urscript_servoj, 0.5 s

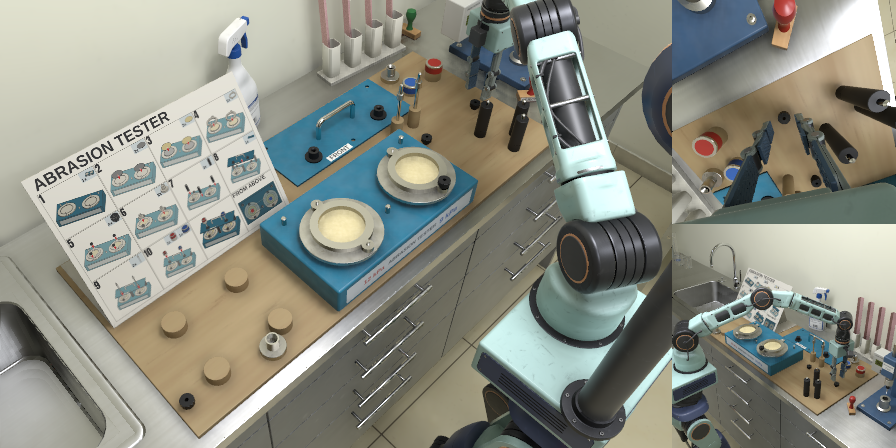R joints 30 60 -22 53 20 71 51, 536 -424 79, -1 1 -100, -99 17 1, 40. Torso joints 425. Base. Camera -91 670 1002, 46 -46 -76, -70 -72 1
servoj([0.5323, 1.0406, -0.3810, 0.9216, 0.3447, 1.2437, 0.8922])
rq_move(181)
set_torso([0.425])
set_base([0.000, 0.000, 0.0000])

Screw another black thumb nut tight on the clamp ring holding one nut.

servoj([0.5285, 1.0383, -0.3812, 0.9349, 0.3449, 1.2274, 0.8903])
